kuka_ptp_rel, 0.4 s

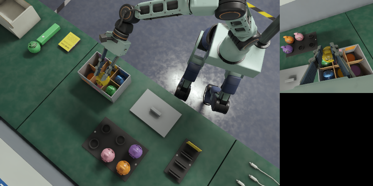R joints 43 30 -34 93 -104 -54 -96, 424 -540 203, 73 -23 -65, -31 -95 -1, 27. Torso joints 238. Base. Camera 724 -253 1083, -30 -11 -95, -34 94 0

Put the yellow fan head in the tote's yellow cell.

PTP_REL {A1 6.30, A2 -0.76, A3 -1.37, A4 2.83, A5 0.38, A6 -5.40, A7 -6.66}
GRIP(22.1)
